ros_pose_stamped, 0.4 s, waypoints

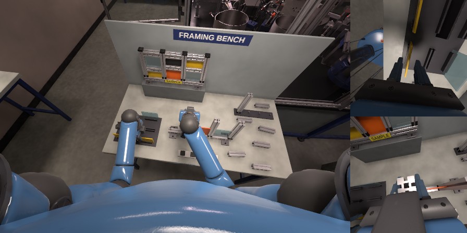R 509 -82 246, 70 -11 -71, -15 -99 0, 34. L 434 207 103, 0 -1 -100, 99 -15 0, 32. Base. Camera 97 2 909, 50 -1 -86, -1 -100 0
right_pose: {position: {x: 0.5089, y: -0.0818, z: 0.2461}, orientation: {x: 0.921, y: -0.069, z: 0.382, w: 0.031}}
right_gripper: {position: 0.0342}
left_pose: {position: {x: 0.4335, y: 0.2075, z: 0.1033}, orientation: {x: 0.758, y: 0.652, z: -0.004, w: 0.001}}
left_gripper: {position: 0.0316}
base: {forward: 0.0000, left: 0.0000, turn_left: 0.000}

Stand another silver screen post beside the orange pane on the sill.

right_pose: {position: {x: 0.4970, y: -0.0926, z: 0.2308}, orientation: {x: 0.921, y: -0.069, z: 0.381, w: 0.029}}
right_gripper: {position: 0.0242}
left_pose: {position: {x: 0.4339, y: 0.2062, z: 0.1039}, orientation: {x: 0.758, y: 0.652, z: -0.002, w: 0.000}}
base: {forward: 0.0000, left: -0.0002, turn_left: 0.000}
